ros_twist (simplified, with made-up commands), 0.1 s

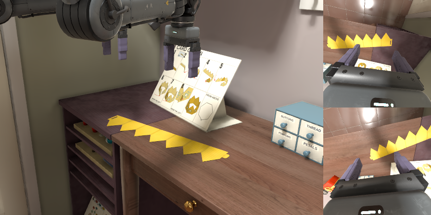R 454 -90 295, 0 0 -100, 0 100 0, 94. L 413 210 297, 0 0 -100, 0 100 0, 94. Base. Camera -169 -786 521, 59 73 -35, 78 -62 1

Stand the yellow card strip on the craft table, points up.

right_twist: {linear: {x: 0.000, y: 0.000, z: 0.000}, angular: {x: 0.00, y: 0.00, z: 0.00}}
right_gripper: {position: 0.094}
left_twist: {linear: {x: 0.000, y: 0.000, z: 0.000}, angular: {x: 0.00, y: 0.00, z: 0.00}}
left_gripper: {position: 0.094}
cmd_vel: {linear: {x: 0.029, y: -0.011}, angular: {z: 0.00}}
